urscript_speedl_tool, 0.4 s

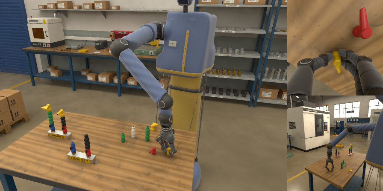R 164 841 1048, 14 99 8, -48 0 88, 13, tips 0 -17 175, 15 18 177, -15 19 177. Camera 867, 0 40 92, 100 -1 0

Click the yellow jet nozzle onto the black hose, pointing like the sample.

speedl(in_tool([0.082, 0.036, -0.162, 0.08, 0.00, 0.48]), a=5)
rq_move(255)
set_thumb([0.000, -0.023, 0.015])
set_index([0.000, 0.016, 0.010])
set_middle([0.000, 0.018, 0.010])
